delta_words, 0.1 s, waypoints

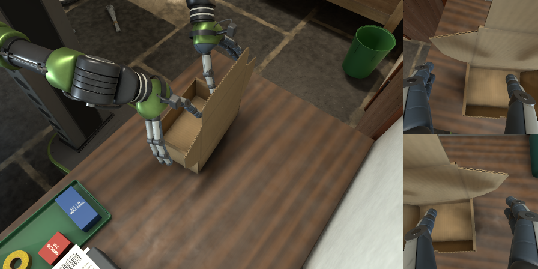R -45 581 348, 47 84 -27, -51 0 -86, 126, tips 0 -74 146, 12 71 147, -12 71 147. L 70 580 540, 47 84 -28, -51 0 -86, 126, tips 0 75 146, 12 -74 147, -12 -74 147. Base. Camera 745, 0 86 52, 100 -1 0

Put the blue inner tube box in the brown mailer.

R up 1t500499500i500503499m500503499 L up 1 tipright 1t500499501i500500500m500500500 B500500500
